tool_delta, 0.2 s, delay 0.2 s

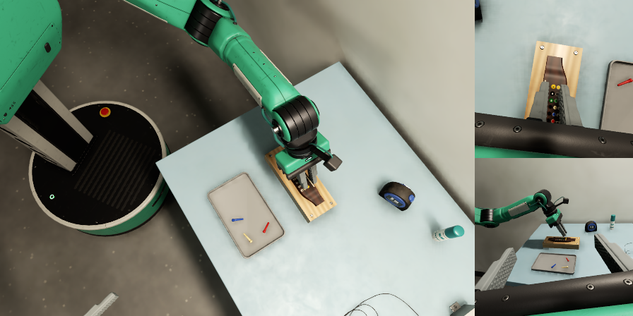R -161 633 -60, 68 7 73, 73 -6 -68, 110. L 168 831 237, 26 90 -34, -85 5 -52, 15. Camera 907, 0 94 33, 100 0 0

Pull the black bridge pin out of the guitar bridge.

R501499500500500500500 L491501517500500500500
